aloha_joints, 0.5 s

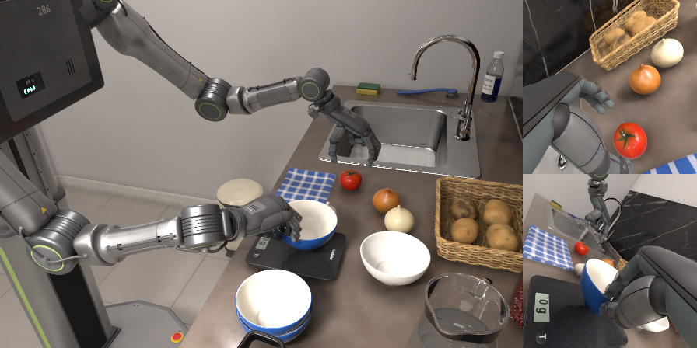R joints 24 -4 86 48 -68 -54, 678 3 106, 23 40 -89, 45 77 46, 0, tips 17 49 147, 23 65 150, 4 64 149, -15 68 145, -33 61 130. L joints 32 23 77 17 -72 9, 776 386 99, 0 0 -100, -100 -8 0, 84, tips 18 -5 148, 28 -107 149, 7 -107 149, -12 -48 79, -25 -47 71. Torso joints 945. Camera 933 -717 736, -32 79 -52, 94 34 -6
[0.566, 0.396, 1.341, 0.296, -1.256, 0.163, 0.74, 0.018, -0.005, 0.148, 0.028, -0.107, 0.149, 0.007, -0.107, 0.149, -0.012, -0.048, 0.079, -0.025, -0.047, 0.071, 0.422, -0.063, 1.500, 0.845, -1.178, -0.943, 0.00, 0.017, 0.049, 0.147, 0.023, 0.065, 0.150, 0.004, 0.064, 0.149, -0.015, 0.068, 0.145, -0.033, 0.061, 0.130, 0.945]

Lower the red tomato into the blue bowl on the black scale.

[0.556, 0.383, 1.301, 0.288, -1.207, 0.152, 0.67, 0.018, -0.007, 0.148, 0.028, -0.105, 0.149, 0.007, -0.106, 0.149, -0.012, -0.048, 0.079, -0.025, -0.047, 0.070, 0.413, -0.062, 1.475, 0.865, -1.155, -0.975, 0.00, 0.022, 0.084, 0.129, 0.023, 0.041, 0.139, 0.006, 0.054, 0.144, -0.015, 0.062, 0.142, -0.033, 0.061, 0.130, 0.945]
